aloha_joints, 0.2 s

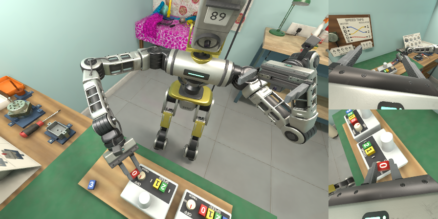R joints 92 50 -97 93 -70 41 -26, 553 -125 105, 35 62 -70, 87 -49 0, 31. L joints 65 50 4 139 -99 82 19, 350 171 445, 77 -63 -7, -62 -74 -25, 110. Torso joints 325. Base. Camera 711 -8 678, -65 -13 -75, -28 96 8
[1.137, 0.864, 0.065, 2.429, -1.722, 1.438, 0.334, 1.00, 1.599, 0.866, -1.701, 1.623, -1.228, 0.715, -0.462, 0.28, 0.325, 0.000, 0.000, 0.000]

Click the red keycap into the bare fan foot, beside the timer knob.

[1.131, 0.864, 0.068, 2.433, -1.723, 1.437, 0.334, 1.00, 1.522, 0.744, -1.597, 1.471, -1.059, 0.868, -0.791, 0.00, 0.326, 0.000, 0.000, 0.000]
